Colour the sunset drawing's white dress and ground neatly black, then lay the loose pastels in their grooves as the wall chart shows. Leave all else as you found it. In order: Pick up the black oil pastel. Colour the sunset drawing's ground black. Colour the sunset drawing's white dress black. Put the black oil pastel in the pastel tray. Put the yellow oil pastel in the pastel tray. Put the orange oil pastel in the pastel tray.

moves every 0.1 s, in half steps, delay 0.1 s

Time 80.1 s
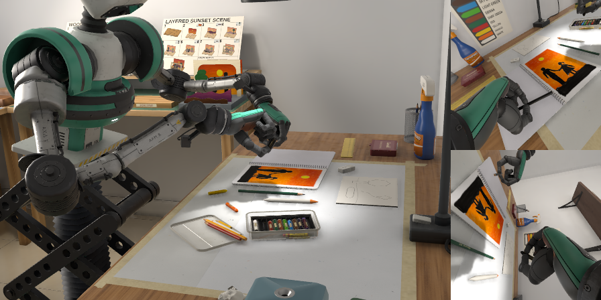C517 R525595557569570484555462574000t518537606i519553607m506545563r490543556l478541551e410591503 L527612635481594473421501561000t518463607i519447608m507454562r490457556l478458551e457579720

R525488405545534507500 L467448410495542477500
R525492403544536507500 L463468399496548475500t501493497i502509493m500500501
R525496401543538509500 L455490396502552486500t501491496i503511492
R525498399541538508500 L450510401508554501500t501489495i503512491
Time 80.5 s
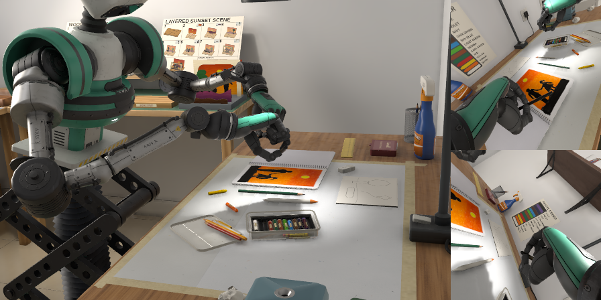C517 R530593537563577492573446542000t518537606i519553607m506545563r490543556l478541551e407592504 L519603617488596476445514583000t518463607i519448608m507454562r490457556l478458551e466584712

R525502399537536510500 L449530411510554516500t501488494i503513490
R525504405531532509500 L449546422511550522500t502486493i504514489
R519502426523524506500 L457558437509542520500t502485492i504516488
R511502451514514504500 L468562455506532515500
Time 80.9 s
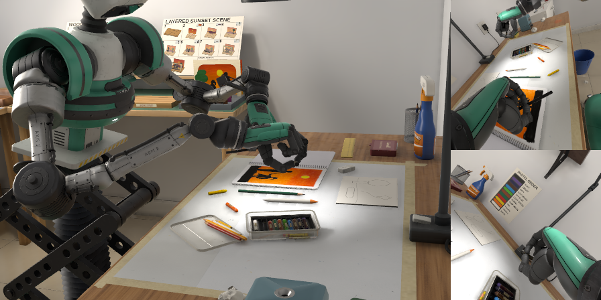C517 R535594515556583499583444505000t518537606i519553607m506545563r490543556l478541551e409593505 L507612598471595494483501599000t518463607i519447608m507454563r490457556l478458551e477590694

R506500477506506501500 L480554473502522510500i504516487
L490540486499512504500
L497522493
Lt501489494i503512490
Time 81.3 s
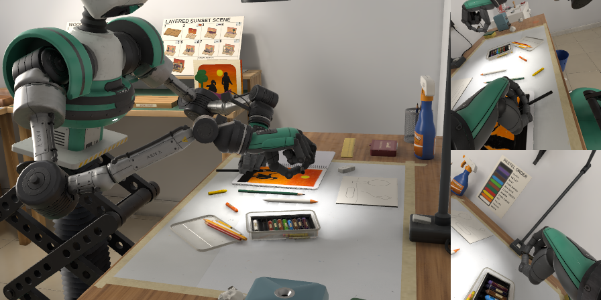C517 R536594512556583500583444501000t518537606i519553607m506545563r490543556l478541551e409593505 L504620594466594498494500600000t518463607i519447608m507454563r490457556l478458551e478593689

L500500500500500500500t500494497i502509493m500500499
hold
hold
hold
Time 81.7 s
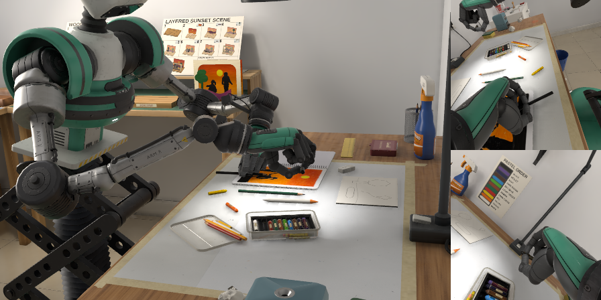C517 R536594512556583500583444502000t518537606i519553607m506545563r490543556l478541551e409593505 L504621594466594498494500600000t518463607i520448608m507454562r490457556l478458551e478593689

hold
R498498500
Rt502519491i506479479
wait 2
L500502502
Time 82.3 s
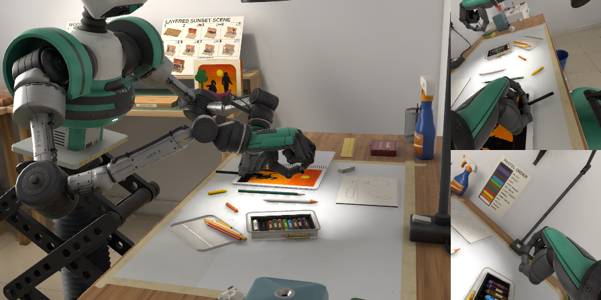C517 R536594512556583500583444502000t518537606i519553607m506545563r490543556l478541551e409593505 L504621594466594498494500600000t518463607i520448608m507454562r490457556l478458551e478593689

L500506502
L500510500
L498510500
L498510500
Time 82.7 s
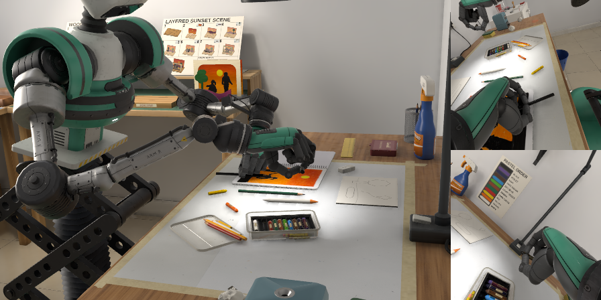C517 R536594512556583500583444502000t518537606i519553607m506545563r490543556l478541551e409593505 L504622594466594498494500600000t517464607i520448608m507454562r490457556l478458551e477594689

L500510500
L500498500t501492497m500500501
Lt501491496i501509493
hold
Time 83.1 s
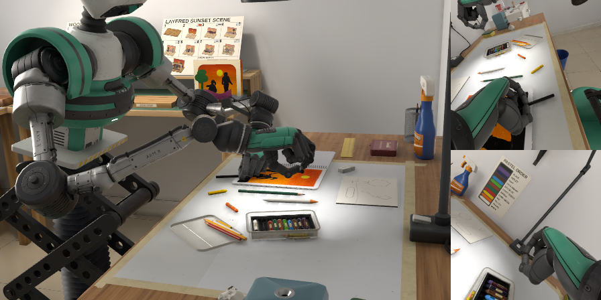C517 R536594512556583500583444502000t518537606i519553607m506545563r490543556l478541551e409593505 L504622594466594498494500600000t518464607i520448608m507454562r490457556l478458551e477594689

hold
hold
hold
R500510500505498507500 Lt501493497i500507495
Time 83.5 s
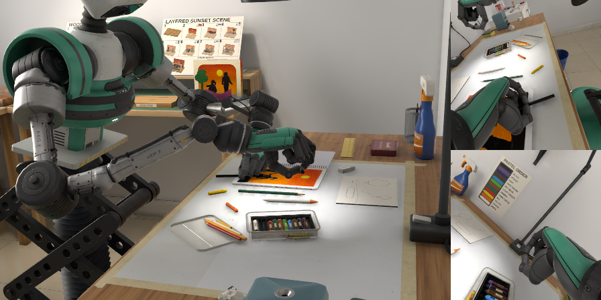C517 R536593512556583500583444502000t518537606i519553607m506545563r490543556l478541551e409593505 L504622594466594498494500600000t518464607i520448608m507454563r490457556l478458551e477594689

R502522498512496516500 Lt500498499i500503498
R505532497520494527500 Lt500501500i500499500
R505538495527492536500 Lt500502500
R507542495530490541500 L500498500t500503500i501498500
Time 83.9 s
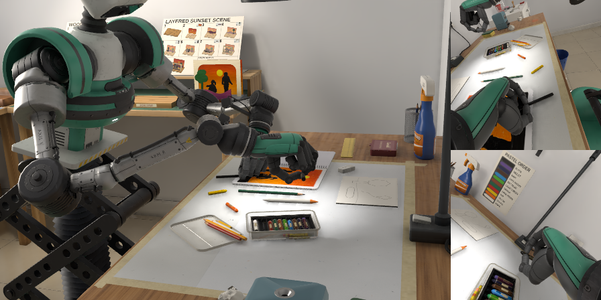C517 R536600512539591514592460499000t518537606i519553607m506545563r490543556l478541551e414590503 L504622594466594498494500600000t518465607i520447608m507454563r490457556l478458551e477594689

R507542495532490543500 L500496500t500503500i500497500
R507540495532490541500 L500482500t500506501i500492500m500501502r500501502l500501501
R505538497529490537500 L500466500t500505500i499491500m500502506r500502503l500501502
R504530499522492528500 L500444500t500502499i498493500m500502507r500502507l501502505
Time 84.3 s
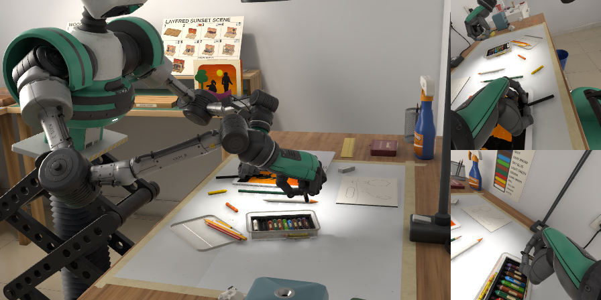C517 R536609512513593535599486499000t518537606i519553607m506545563r490543556l478541551e426585505 L504620594466594498494500600006t518469607i520442608m507455564r490457557l478458551e478593689

R502522498513496518500 L500426498m500501507r500500505l501501503
R500512498507498509500 L500410498m500500506r500501503l501502505
R500504500501500504500 L498402498r500500502l501501504
L498416500r500500502l501501503
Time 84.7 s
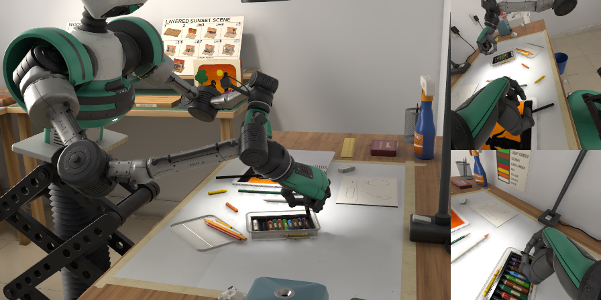C517 R536613512501590544600498502000t518537606i519553607m506545563r490543556l478541551e431584506 L504604594466594498494500600008t518470606i518436608m507457573r490459562l478461557e483588687

L498444500r500500502l500500502
L500472500r500500502l500500501
hold
Lr500501501
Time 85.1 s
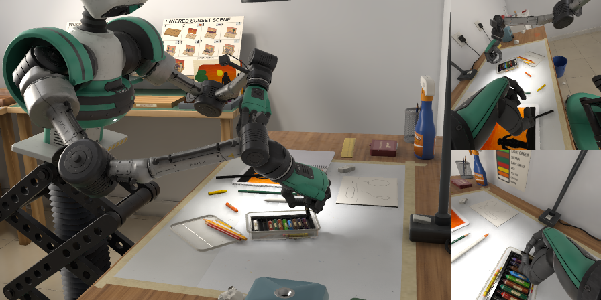C517 R536613512501590543600498501000t518537606i519553607m506545563r490543556l478541551e431584506 L504594594466594498494500600008t518470606i518436608m507457574r490459565l479461559e486586685

Lr500501501
R500502502
R505512507500498500500
R510524514
R510528514500498500500
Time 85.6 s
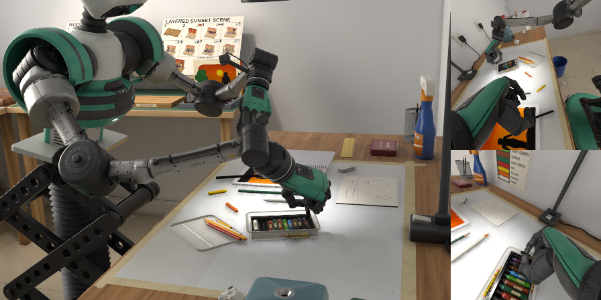C517 R537614513500590544600498502000t518537606i519553607m506545563r490543556l478541551e432584507 L504594594466594498494500600008t518470606i518436608m507457574r490460566l479461559e486586685

R505524509
R502514502
hold
hold
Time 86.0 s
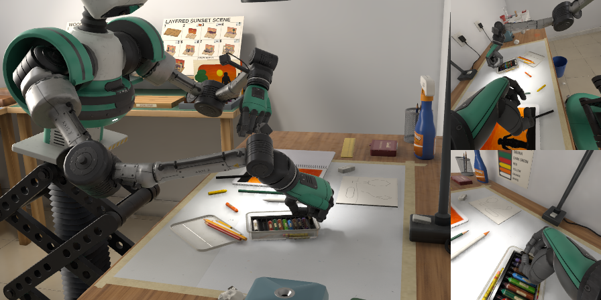C517 R538619514500590544600499503000t518537606i519553607m506545563r490543556l478541551e433585508 L504594594466594498494500600008t518470606i518436608m507457574r490460566l479461559e486586685

hold
R500502500t501519490
R500506500
R500510500
R500510502
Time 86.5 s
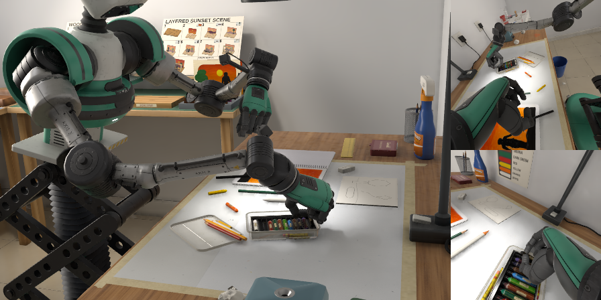C517 R538620514500590543600498503000t517537606i519553607m506545563r490543556l478541551e433585509 L504594594466594498494500600008t518470606i518436608m507457574r490460566l479461559e486586685

R500510502
R500510500
R500512500
R498498500
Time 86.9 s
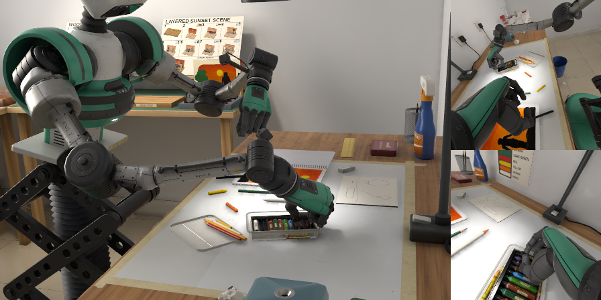C517 R538621515501590544600498503000t517537606i519553607m506545563r490543556l478541551e433586509 L503594594466594498494500600008t518470606i518436608m507457574r490460566l479461559e486586685

R498498500
hold
hold
hold
